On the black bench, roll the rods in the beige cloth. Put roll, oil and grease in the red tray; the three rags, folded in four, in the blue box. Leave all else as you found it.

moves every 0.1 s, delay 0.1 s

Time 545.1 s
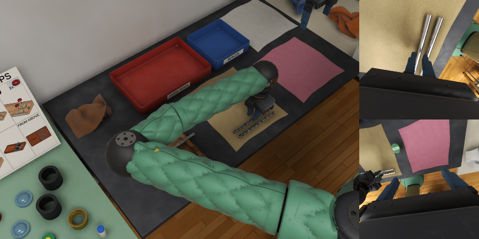C554 R607698502500600500578500562110e731663512 L559761447500600500562500421018e463694367

hold
L493489496500500500515
L485480492
L471483485
L460492479e485494459
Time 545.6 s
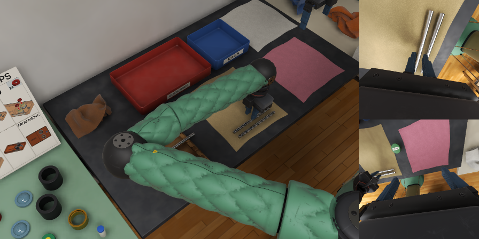C554 R607698502500600500578500563110e731663512 L556757446500600500562500422023e461691363

L455497477e485494454
L453498477e487494453
L454498478
L454498478
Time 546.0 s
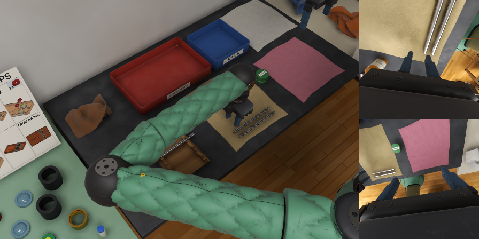C554 R607698502500600500578500563110e731663512 L537755437500600500562500421033e454688342

L455498478500499500500
L454498477
L454498477e497495457
L454499477e499494460
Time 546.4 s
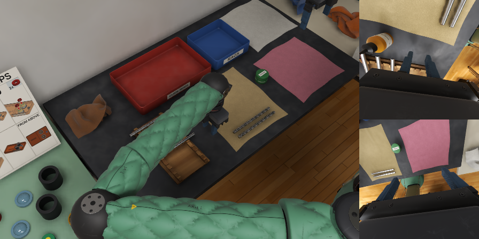C554 R607698502500600500578500562110e732663512 L517754428500600500563500422033e451687320

L454498478
L455499478
L462504481
L472510486
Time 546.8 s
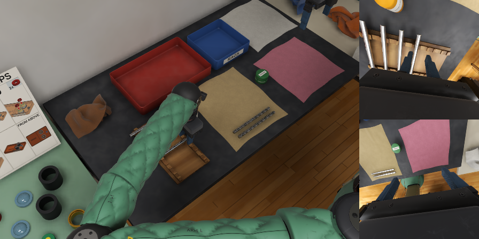C554 R607698502500600500578500563110e732663512 L497754418501600500563500422033e451685301

L485514492
L496514497
L500511500
L501506500
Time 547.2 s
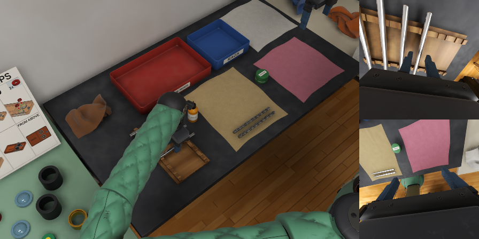C554 R607698502500600500578500562110e732663512 L489760414501600500562500422033e452687295

L501502499
hold
hold
hold
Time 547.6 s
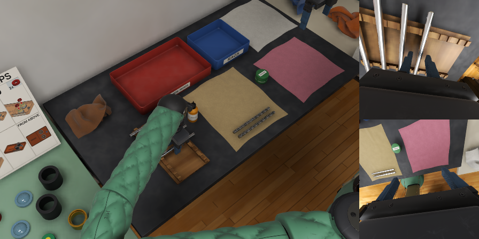C554 R607698502500600500578500563110e732663512 L489762415500600500563500422033e452687295

hold
hold
L501498500
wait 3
L501499499500500501468
hold
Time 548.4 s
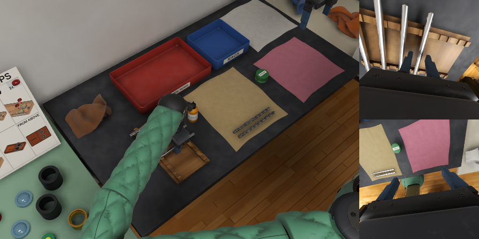C554 R607698502500600500578500562110e732663512 L489762415500600500563500422033e452687295

hold
hold
hold
hold
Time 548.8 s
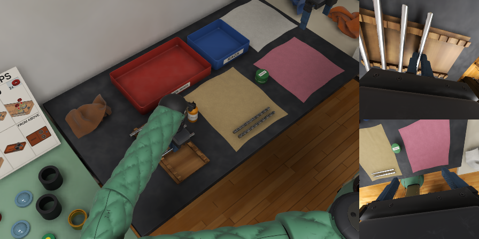C554 R607698502500600500578500562110e732663512 L489762415499600500563500422012e452687295

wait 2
L500495500e499496506
L501490500
L502483500
L506479502
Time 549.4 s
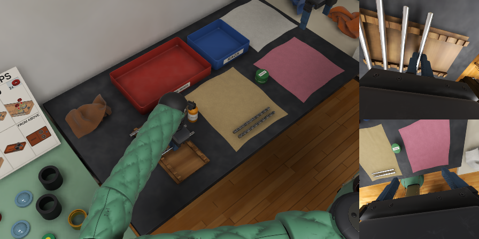C554 R607698502500600500578500562110e732663512 L489760415499600500563500422012e452686296

L520483510
L535490519
L543496523e498504547
L545500525e499505549
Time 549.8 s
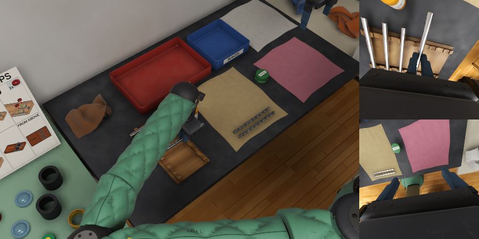C554 R607698502500600500578500562110e732663512 L500754421499600500563500422012e451685303

L544502524e500505547
L544502523e503506550
L545501523e505508551
L544501523e507507551
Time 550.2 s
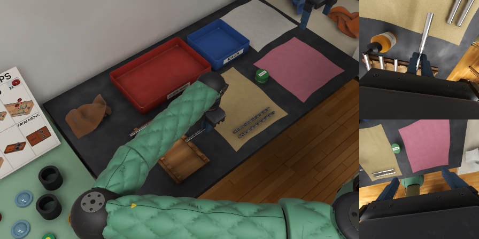C554 R607698502500600500578500563110e732663512 L519756432499600500563500422012e451686323

L545502524e509508552
L544502524500501499500e512508552
L544502523e514508551
L543502522e515508548
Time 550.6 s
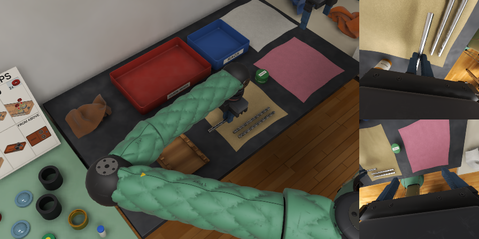C554 R607698502500600500578500562110e732663512 L538757443500600499562500422012e455689346

L540504521e517509546
L536507519
L521513510
L507516503
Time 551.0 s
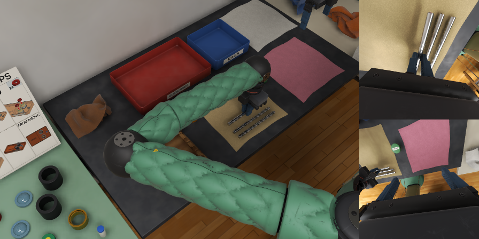C554 R607698502500600500578500563110e731663512 L555760452500600499562500422012e462692365

L501514499
L500508498
L500502499
L500500499
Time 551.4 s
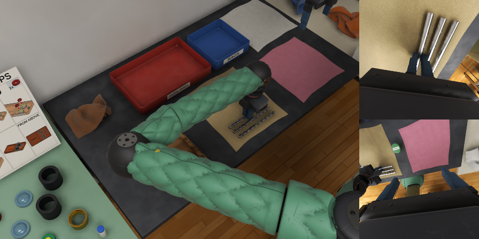C554 R607698502500600500578500563110e731663512 L556766452500600500562500422012e464696367

hold
hold
hold
hold
hold
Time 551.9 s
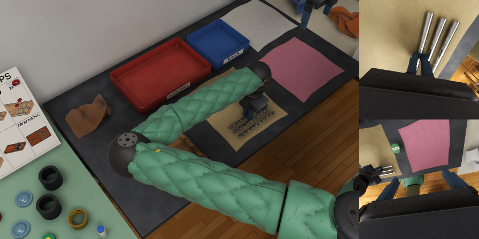C554 R607698502500600500578500562110e731663512 L556766452500600500562500422012e464696367

L499499498
hold
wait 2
L500499499501500500510
L500499498501500500506
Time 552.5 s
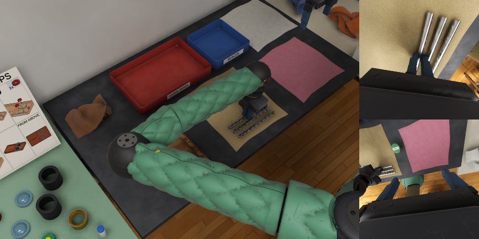C554 R607698502500600500578500562110e731663512 L555766452500600500562500422012e464696367

L500499498
hold
hold
hold
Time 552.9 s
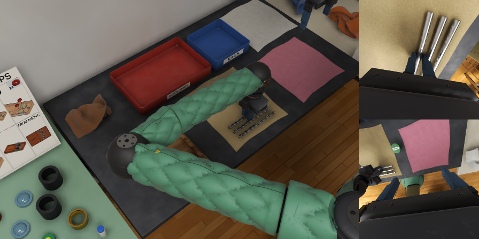C554 R607698502500600500578500562110e731663512 L555767452500600500562500422018e463696367

L500496499
L500492499
L500486499
L499481498
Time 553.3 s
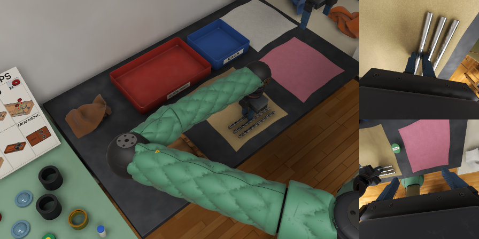C554 R607698502500600500578500562110e731663512 L555765452500600500562500422018e463696367

L494477495
L486477492
L472483487e489489475
L461492482e486491464
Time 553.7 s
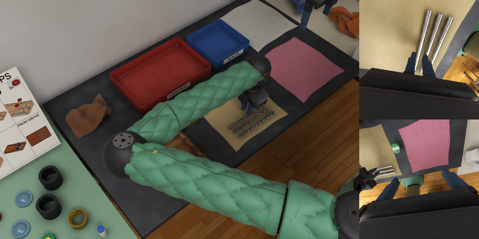C554 R607698502500600500578500563110e731663512 L551755450500600501562501421018e460690360

L456497479
L455498479
L457497480
L457497480500499500500
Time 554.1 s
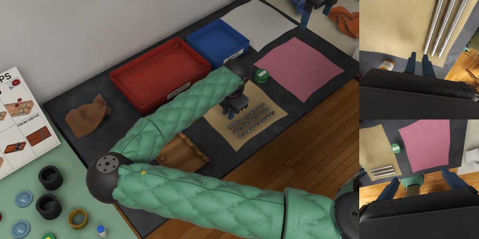C554 R607698502500600500578500562110e732663512 L532754442500600501562500421018e454688340

L455498479e493496459
L456498479e495495462
L456497480e497497465
L456497481e498498466
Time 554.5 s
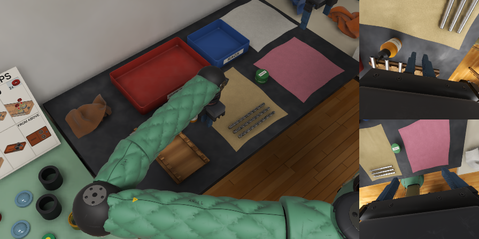C554 R607698502500600500578500562110e732663512 L515754434500600500563500422018e451686325

L456498483e499499469
L455498485e500498473
L454500485e501499476
L457502486
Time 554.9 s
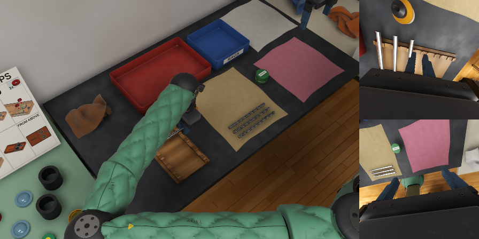C554 R607698502500600500578500562110e732663512 L495753427501600500563500422018e451684309

L473508491
L486514495
L497515499
L501513500
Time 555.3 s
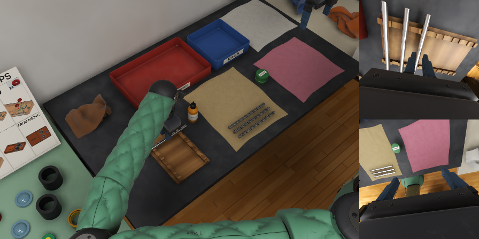C554 R607698502500600500578500562110e732662512 L482758423500600500563500422018e451686301

L502508500
L501504499
hold
hold
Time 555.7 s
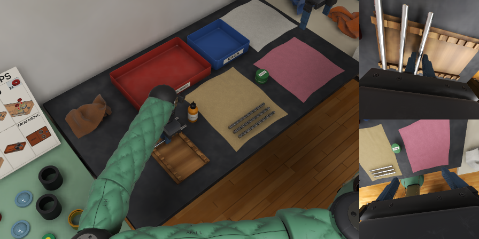C554 R607698502500600500578500563110e732662512 L482762423500600500563500422018e451687301

L500499499
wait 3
L501498500
L502498500
hold
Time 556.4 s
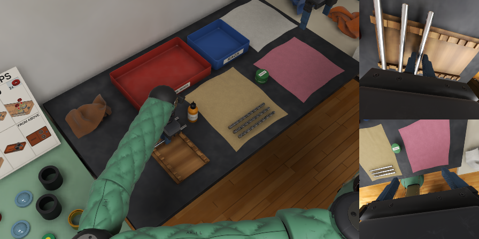C554 R607698502500600500578500562110e732662512 L482762423500600500563500422018e451687301

hold
hold
L500499499500500500483
hold
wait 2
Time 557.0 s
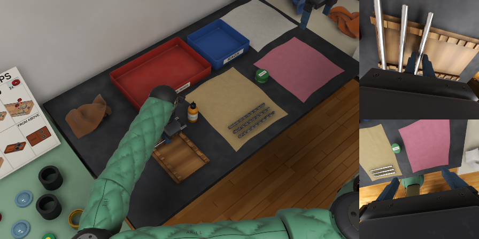C554 R607698502500600500578500562110e732662512 L482762423500600500563500422014e451687302

hold
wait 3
L501495500
L501491499
L502483499
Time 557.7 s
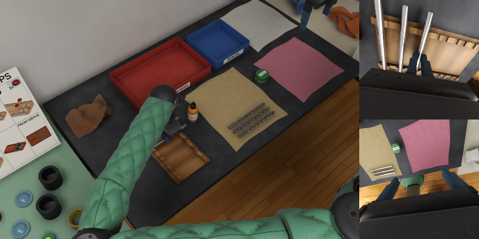C554 R607698502500600500578500562110e732662512 L482761423500600500563500422012e451687302

L505479497
L518481491e499491501
L532488487e500495504
L539494499e499503518
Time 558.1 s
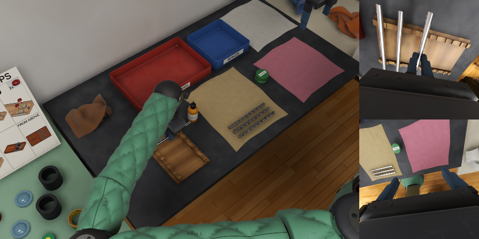C554 R607698502500600500578500562110e732663512 L489754420500600501563500422012e451684300

L541500514e499504538
L542504522499500500500
L541500525
L541501525
